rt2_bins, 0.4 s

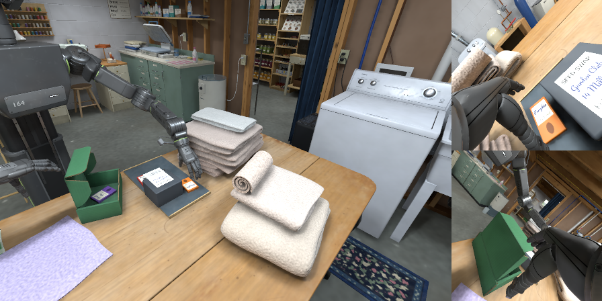R 402 -185 221, 0 42 -91, 0 91 42, 81, tips 12 -10 103, 18 88 104, 3 89 105, -10 90 102, -24 88 86. L 633 219 85, -1 0 -100, -93 37 1, 81, tips 11 20 99, 17 -96 101, 3 -99 99, -11 -100 97, -23 -95 81. Base. Camera 1129 -383 654, -40 76 -51, 88 48 3

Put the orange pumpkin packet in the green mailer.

0 128 128 128 128 128 128 0 128 128 128 128 128 128 128 128 128 128 128 128 128 128 128 127 129 94 128 128 128 0 130 129 127 128 128 128 128 128 128 128 128 128 127 127 128 128 128 128
